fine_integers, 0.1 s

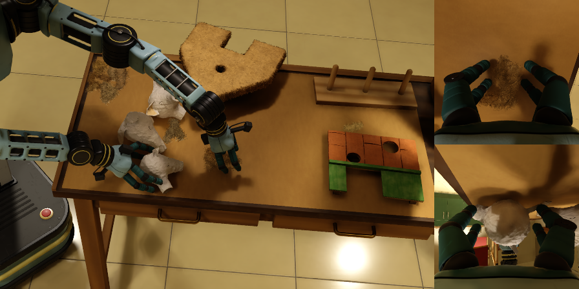R 556 276 37, 37 72 -59, -89 46 0, 95, tips 19 -56 131, 19 56 131, -19 56 131, -19 -56 131. L 660 479 26, 20 28 -94, 80 -60 0, 54, tips 18 36 131, 19 -34 131, -19 -35 131, -19 34 131. Camera 1375 -338 1342, -45 47 -76, 67 74 7
55573,27635,3681,-11785,19384,5992,9542,1858,-5573,13085,1857,5589,13095,-1857,5592,13094,-1857,-5592,13094,66026,47879,2584,-26352,-13149,-4646,5409,1826,3587,13112,1857,-3442,13104,-1857,-3472,13115,-1857,3394,13088

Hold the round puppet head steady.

55745,27996,3509,-11733,19366,5960,9568,1858,-5589,13067,1857,5599,13087,-1857,5601,13086,-1857,-5604,13085,66008,47910,2303,-26345,-13157,-4663,5517,1876,3617,13105,1857,-3617,13099,-1857,-3597,13110,-1857,3593,13089
